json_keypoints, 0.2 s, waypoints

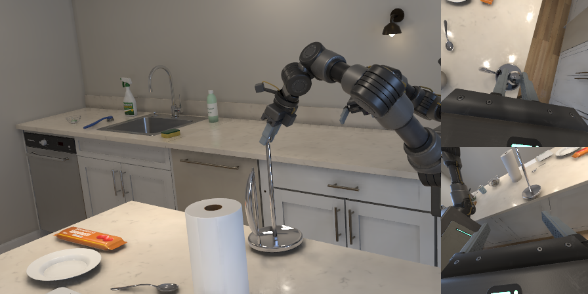R 472 -24 1212, -18 91 -37, 97 9 -23, 110. L 496 483 1252, 53 3 -85, 7 -100 1, 26. Camera -539 1865 1670, 64 -73 -24, -76 -64 -9
{"right": {"points": [493.1, -133.2, 1256.4, 408.8, -29.9, 1227.1, 534.6, -17.7, 1196.6]}, "left": {"points": [433.0, 479.5, 1354.2, 498.1, 460.3, 1252.5, 494.9, 506.4, 1252.2]}}

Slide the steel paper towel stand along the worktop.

{"right": {"points": [492.2, -134.2, 1256.4, 408.0, -30.9, 1227.1, 533.9, -18.7, 1196.8]}, "left": {"points": [394.8, 477.1, 1358.0, 458.8, 471.1, 1256.2, 457.4, 491.1, 1256.1]}}
